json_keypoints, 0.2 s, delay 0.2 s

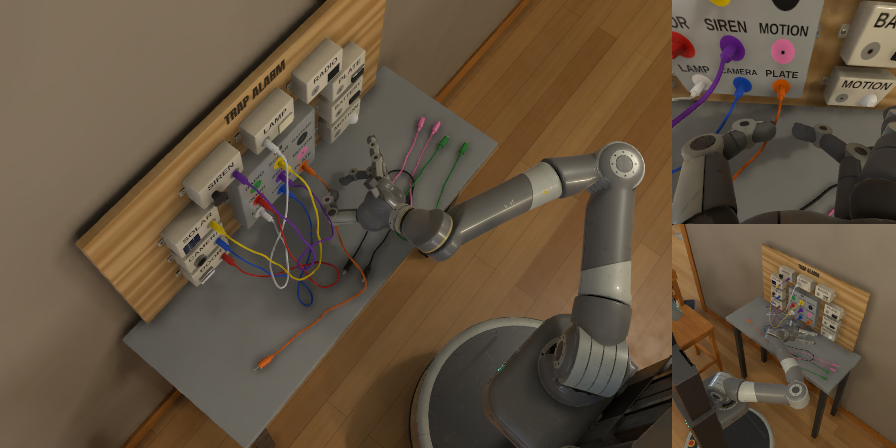R 684 81 98, 90 10 -42, 12 -99 1, 19, tips 0 -22 158, 30 125 157, 0 20 160, -30 124 157. Base. Camera 234 574 1490, 26 -28 -92, -70 -71 3
{"arm": {"points": [575.3, 68.7, 147.7, 681.4, 100.1, 97.4, 685.9, 61.7, 97.7], "thumb": [0.0, -22.0, 157.8], "index": [30.3, 124.6, 156.7], "middle": [0.0, 19.9, 160.1], "ring": [-30.3, 124.1, 157.1]}, "base": [0.0, 0.0, 0.000]}

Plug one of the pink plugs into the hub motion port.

{"arm": {"points": [536.8, 43.6, 189.6, 621.0, 67.6, 105.5, 624.5, 29.6, 106.7], "thumb": [0.0, -21.8, 157.9], "index": [30.3, 124.3, 156.7], "middle": [0.0, 19.6, 159.9], "ring": [-30.3, 124.5, 156.8]}, "base": [0.2, 0.0, 0.000]}
